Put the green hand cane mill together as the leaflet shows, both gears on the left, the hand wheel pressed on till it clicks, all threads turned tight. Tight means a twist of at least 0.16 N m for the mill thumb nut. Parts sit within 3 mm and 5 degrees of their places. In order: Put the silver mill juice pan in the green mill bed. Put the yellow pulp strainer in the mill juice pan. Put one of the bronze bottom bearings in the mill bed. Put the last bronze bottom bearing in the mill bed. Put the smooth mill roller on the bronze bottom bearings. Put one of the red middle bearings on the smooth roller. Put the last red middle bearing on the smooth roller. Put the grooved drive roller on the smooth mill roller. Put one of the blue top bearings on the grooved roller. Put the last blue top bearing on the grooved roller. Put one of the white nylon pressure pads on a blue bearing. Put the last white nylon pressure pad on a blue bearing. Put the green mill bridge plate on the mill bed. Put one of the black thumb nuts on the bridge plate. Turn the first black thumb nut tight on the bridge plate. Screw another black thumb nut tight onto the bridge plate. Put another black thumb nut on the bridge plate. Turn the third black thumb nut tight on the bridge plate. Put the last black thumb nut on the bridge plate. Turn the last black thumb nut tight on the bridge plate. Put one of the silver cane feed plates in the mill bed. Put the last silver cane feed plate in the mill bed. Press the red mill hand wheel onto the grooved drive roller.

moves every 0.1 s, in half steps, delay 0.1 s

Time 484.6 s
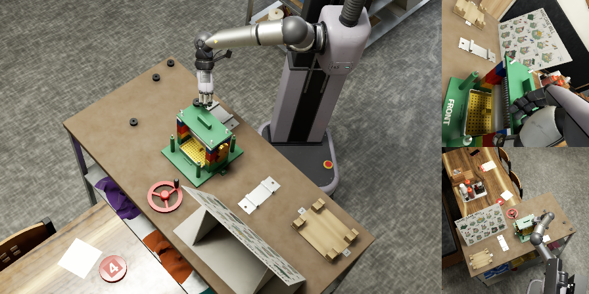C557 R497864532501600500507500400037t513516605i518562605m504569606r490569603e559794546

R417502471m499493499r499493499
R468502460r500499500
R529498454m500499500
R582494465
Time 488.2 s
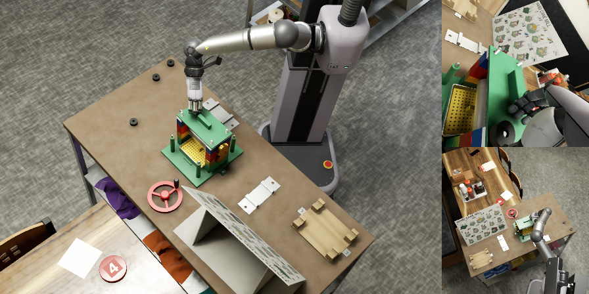C557 R498865525500600500505500400039t508509604i518562605m503560605r490563602e565793544

R530500542t503505500
R472500545t500501500
R422500530t499499500
R396500508
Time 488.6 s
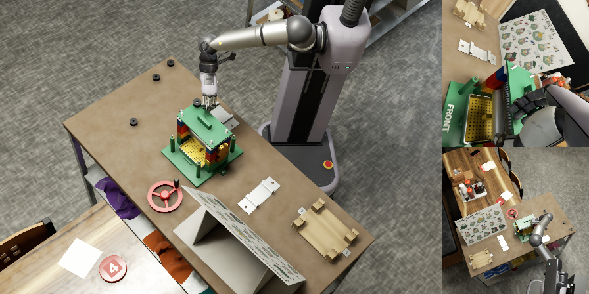C557 R501865532501600500506500400033t513517604i518562605m503562605r491568602e563792546

R400500485r499495500
R420502474r499495500
R471500463r500498500
R529496456
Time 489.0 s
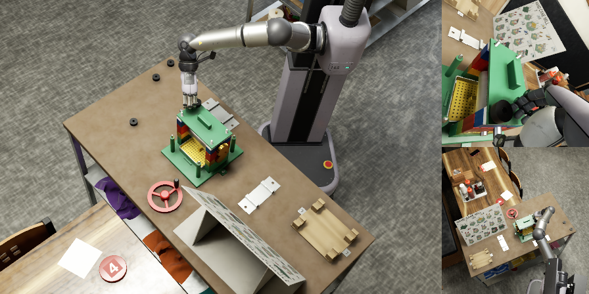C557 R486865528501600500506500400034t513516604i518563605m504563605r489563602e552798547

R584494466
R608496490e588466489
R606498517
R588498535t515510502
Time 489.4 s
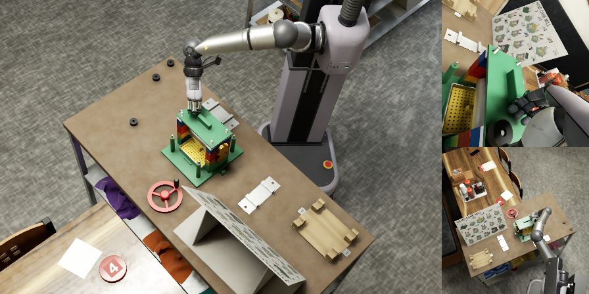C557 R500865526500600500506500400037t509511604i518562605m503560605r490563602e565793545

R535498543
R478500542t501502500
R434502528t499500500
R423500510
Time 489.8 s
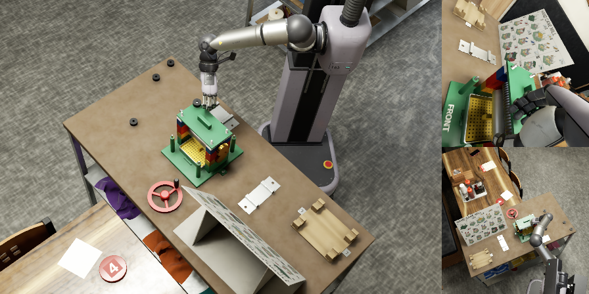C557 R503865531500600500506500400033t514517605i518562605m503562605r490563602e563792547

R445500490
R471502478
R491502482m499495499
R502500488m499496499
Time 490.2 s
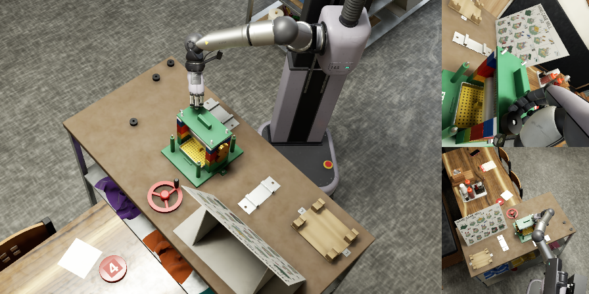C557 R494865529501600500506500400034t513516605i518562605m504563605r490563602e558794546

Rm500499500
R504498498
Rm500501500
Rt500504500i500496500m500496500r500496500
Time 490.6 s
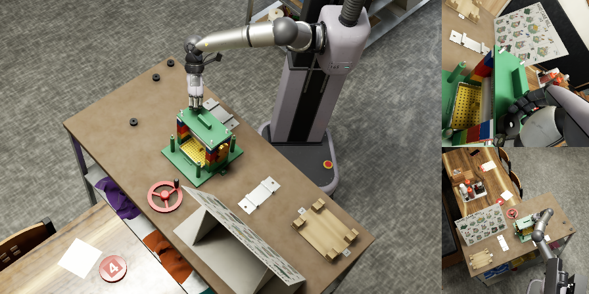C557 R494865528500600500506500400033t513516605i518562605m503562605r490563602e558794546

Rt500505500m500495500r500495500
Rt500505500i500495500m500495500r500495500
Rt500505500i500495500m500495500r500495500
Rt500500499i500498500m500499500r500495500
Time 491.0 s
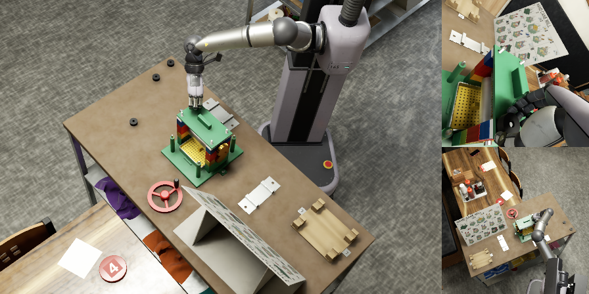C557 R494865528500600500506500400025t513520605i518558605m503558606r490557602e558794546

Rt501518495i500492498m500495498r500496500
Rt504534486i499483494m500490496
Rt505539481i499479492m501488495
R501498498500502500500t503533485i499482493m501489495
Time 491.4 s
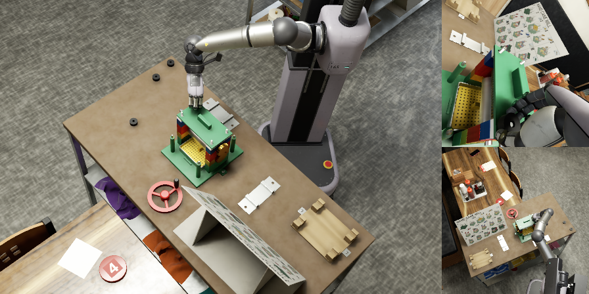C557 R495865529500600500506500400021t514524604i517556605m503558605r490553602e558794546

R500498497500516500500t503535483i499479492m501487495
R497498497499532502500t504538479i499477490m501485494
R496498499499544502500t505540477i500476490
R493498499499548502500
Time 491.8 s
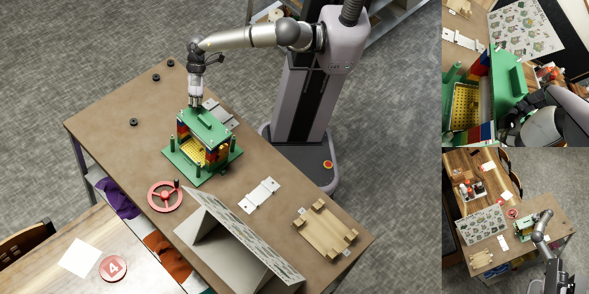C557 R495865528500600500488500401021t512523604i512556604m503557605r490553602e561794545

R489498501500548500500
R487498502502550501500
R489498504502550501500
R489498504500550503500
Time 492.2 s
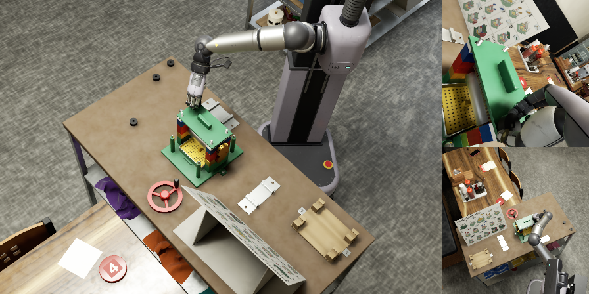C557 R495865528501600500464500407021t511523604i515556605m504558605r490553602e567795541

R490498505499550502500
R489498507499552502500
R491498508500552503500
R489498509500550503500
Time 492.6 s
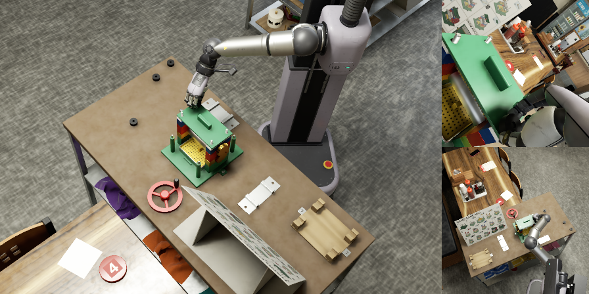C557 R495865528501600499439500421021t506523604i515555605m505558606r490553602e575797538

R488498511502536501500
Rt515541477i502478491m499483493
Rt517541477
Rt517541476i498481491m499482492
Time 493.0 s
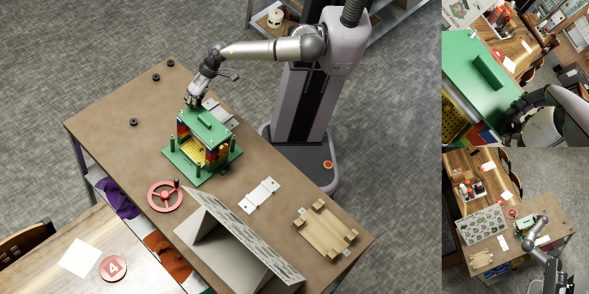C557 R493865529501600500428500431017t511524604i529552604m503555605r490553602e578799536

Ri490483492m500485493
R498496499500504503500t510539477i488480491m500488495
R497498500499518502500i491476489
R496498502499530502500
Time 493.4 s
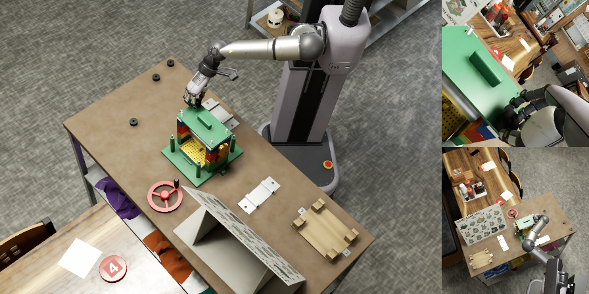C557 R494865529500600500426500433019t510525604i516559605m502555604r490553602e578799535

R499496502500528500500t512539477i500472488m502490495
hold
hold
hold
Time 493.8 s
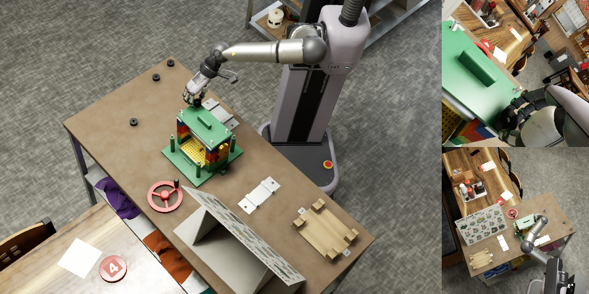C557 R493865530500600500419500442018t511525604i522558605m503553604r490553602e581801534

hold
R503478497i495472487m501492497
R503462497
R503460497
Rt507539477i499474490m500490496
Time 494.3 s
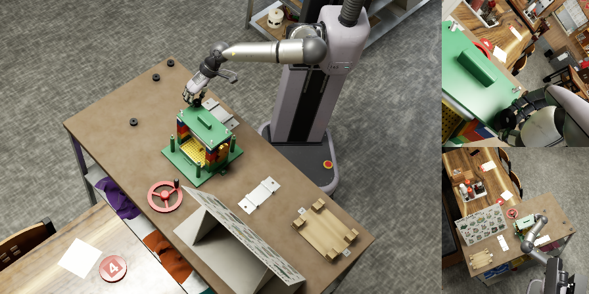C557 R493864530501600501418501442018t512525604i516558605m504552604r490553602e582800535

Rt503528482i501479491m500491497r500497500
R501498498t501520487r500495500
Rt496486508i503505503m500505505r500497500
Rt496488508i500501502m500504505r500495500
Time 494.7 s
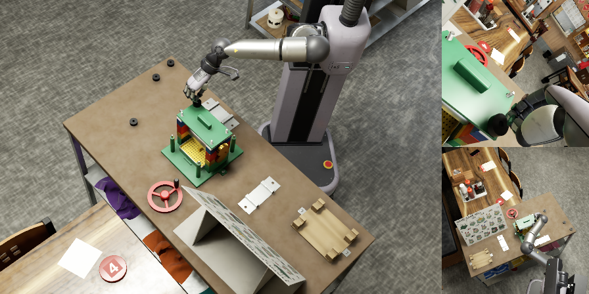C557 R493860529500600500418500442000t517546597i518549604m504541600r490550602e582800535

Rt496491506i499499501m500502504r500495500
Rt498499502i500496500m500497501r500495500
Ri500495500m500496500r500496500
Rt500496500i500501500m500505500r500505500
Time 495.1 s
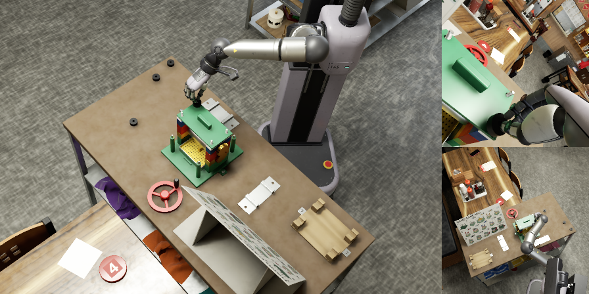C557 R493860529500600500418500442000t513536604i518548605m504544605r490544602e582800535

Rt500484500i500510500m500514500r500511500
Rt500478500i500517500m500520500r500521500
hold
hold
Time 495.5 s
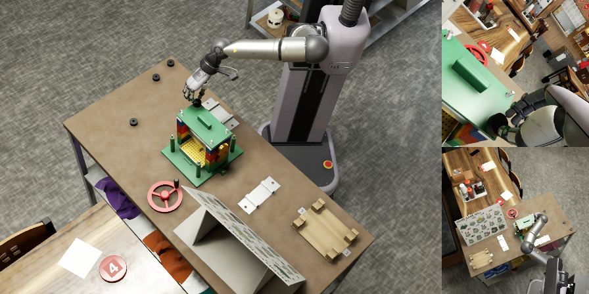C557 R493860529500600500418500442027t513520604i518559605m504559605r490559602e582800535

Ri500503500m500503500
Rt500499500
hold
hold
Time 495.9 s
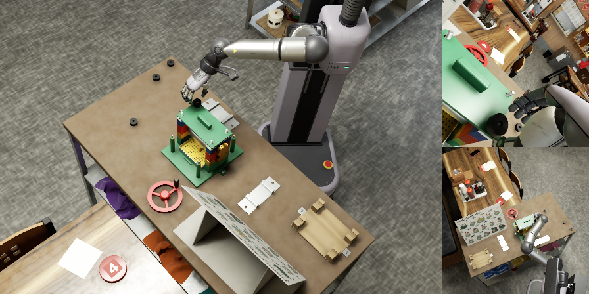C557 R493860529500600500418500442038t513514604i518564605m504564605r490565602e582800535

R504500495
R506502492
R506500492
hold
R503498500
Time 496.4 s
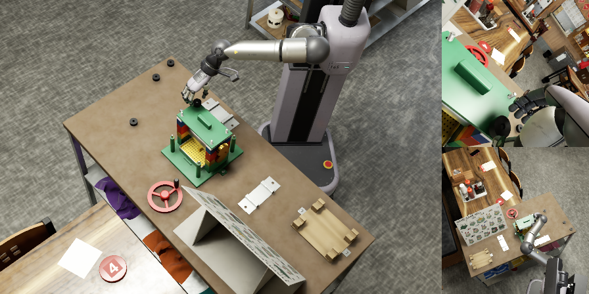C557 R494861528500600500418500442038t513514604i518564605m504564605r490565602e583800534

hold
hold
R502508501
R502516501
R502522501
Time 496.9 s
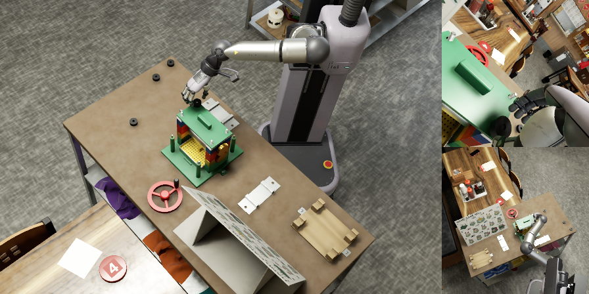C557 R494862528500600500418500442038t513514604i518564605m504564605r490565602e583800534

R503522500500492500500
R503516500500454500500
R502508501500418500500
R500500503500426500500
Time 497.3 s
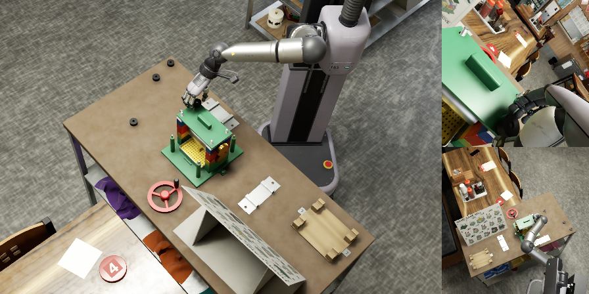C557 R494865528500600500434500425038t513514604i518564605m504564605r490565602e577798537

hold
hold
hold
hold
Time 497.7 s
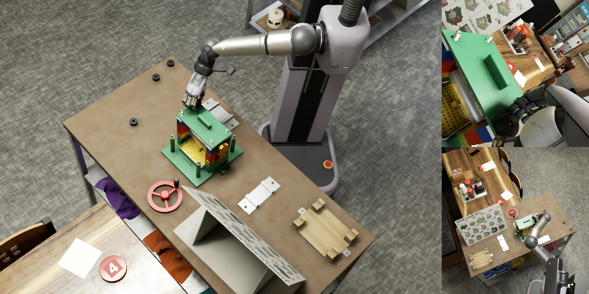C557 R494865528500600500448500415038t513514604i518564605m504564605r490565602e572796539

Rt500504500i500496500m500496500r500496500
Rt500505500i500495500m500495500r500495500
Rt500505500i500495500m500495500r500495500
Rt500504500i500495500m500495500r500495500
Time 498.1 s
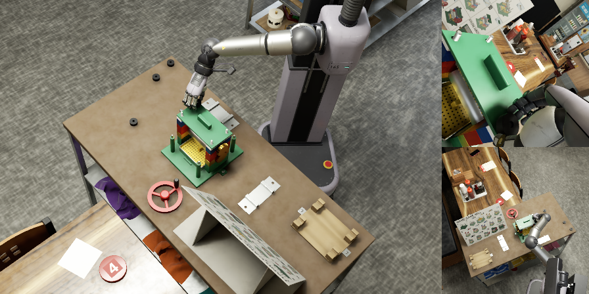C557 R494865528500600500448500415029t513518604i518560605m504560605r490561602e572796539

Rt500504500i500495500m500495500r500495500
Rt500499500i500495500m500495500r500495500
Rt500501500i500499500m500499500r500494500
Rt501518495i499491497m500495498r500495500
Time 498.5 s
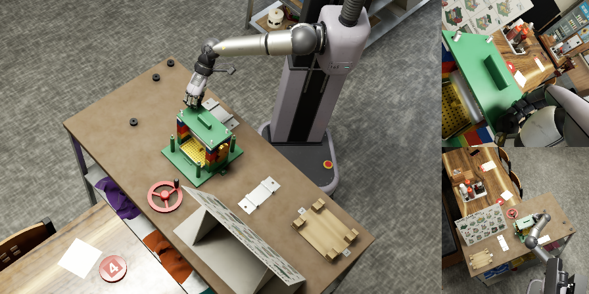C557 R494865528500600500448500415026t513518605i518556606m504557606r490555602e572796539

Rt504535486i499482493m500491496
Rt506544476i499475489m500487494
R502498501499502502500t506541477
R500498500499516502500t506542477i499474488m501485494r500498500
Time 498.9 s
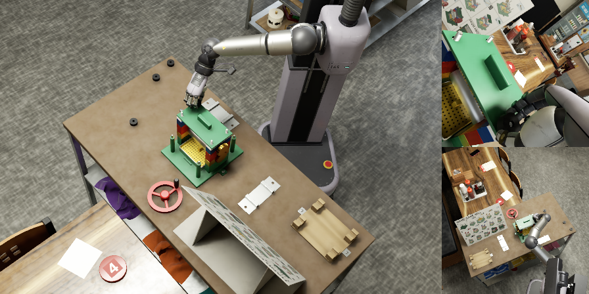C557 R494865528500600500447500415021t513523604i517556605m502556605r490551602e573796539

R497498503500530500500i499473488
R496498505500542500500
R495498506500548500500
R494498508500550500500
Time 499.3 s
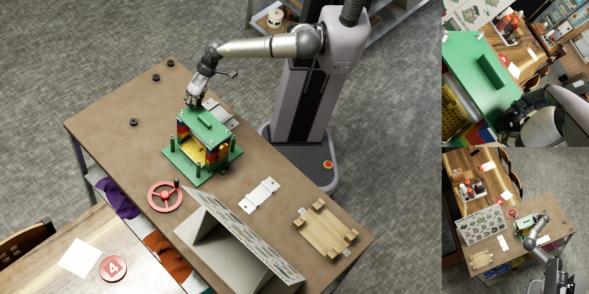C557 R494865528500600500429500430020t508522604i519554605m503557606r490550602e577798536

R492498509500550500500
R494498510502550501500t513542477i497476489m501483493
R494498510500548503500
R494498513500534503500t516541476
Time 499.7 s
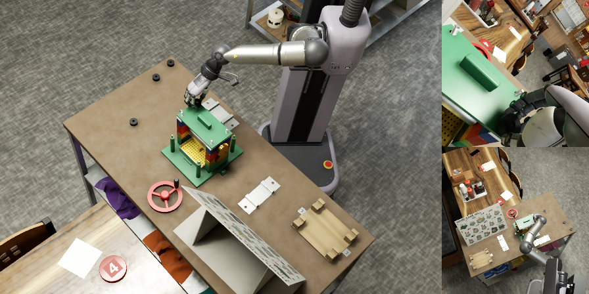C557 R494865528500600500414500449019t504523603i521552605m504557606r490550602e583803532

hold
R494498513502510501500t520541476m500482492
hold
hold
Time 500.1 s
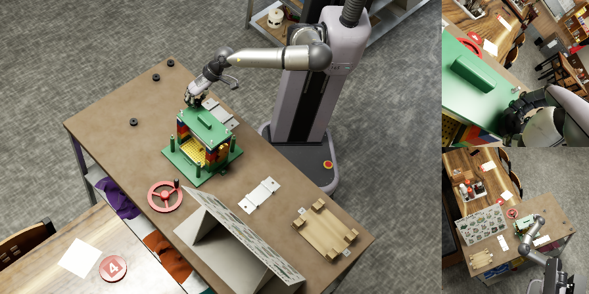C557 R494865528500600499411500455019t503524603i521552605m505558606r490550602e585804532

Rt521542475i495477488m499481491
Rt518535484i495480491m499485494
R495498512t507512497i498494498m499495498
R496498507t500499500i499501500m501501500r500501500
R500498503t498498499i498502500m501503500r500503500
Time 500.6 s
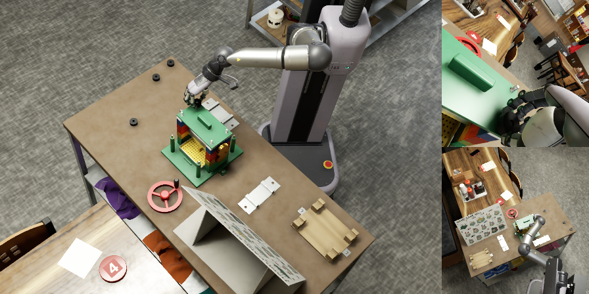C557 R494865528500600500410500456022t504522603i523554605m505559606r490550602e585804531

R499498502t499497500i499503500m501503500r500504500
R503498500t499497500i499503500m500504500r500505500
R504496498t504488501i498512500m500511500r500513500
R504492498t507485501i498517500m499514500r500518500
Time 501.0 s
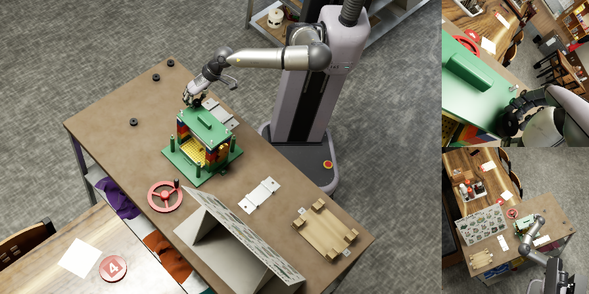C557 R494865528500600500410500457032t504517603i522559605m505564606r490557602e586805531

R503484500t507488501i497513500m499509499
R502466501t505494500i497507500r500510500
R501452508t503499500m499500499
R490462536498508499500m499500500
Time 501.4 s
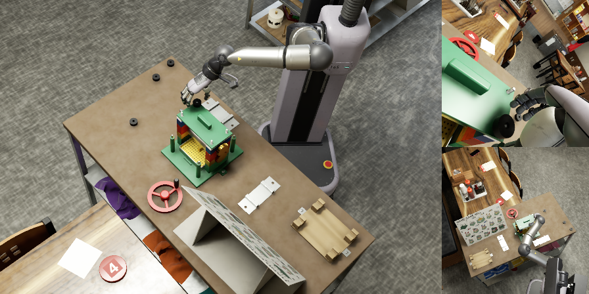C557 R494861528500600500410500457054t511506604i519572605m504573605r490573602e586803532

R478488573500518500500i499500500
R466518602500524500500
R461536617500528500500
R461546619500528500500
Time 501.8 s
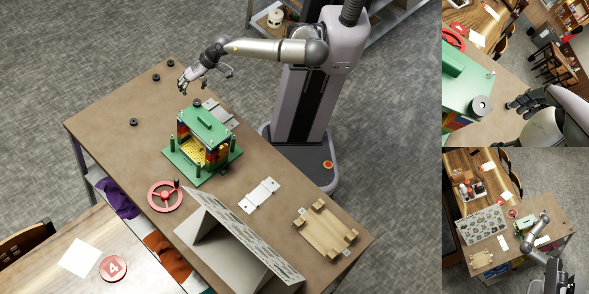C557 R487863546500600500404500471054t512506604i518572605m503573605r490573602e579801534

R463550618500528500500
R463552618502528501500
R463554618502528501500
R462556615500528500500
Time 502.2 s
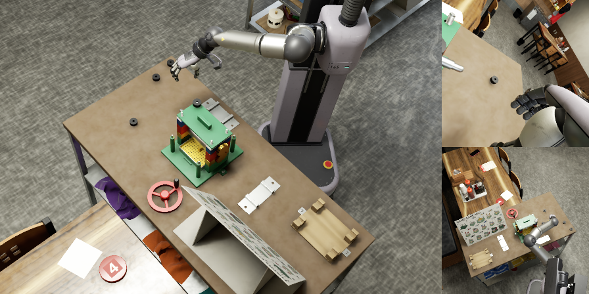C557 R481871564500600500401500485054t512506604i518572605m503573605r490573602e565801537

R462556615500528500500
R462558615502530501500
R462558615502530501500
R464560614502528501500
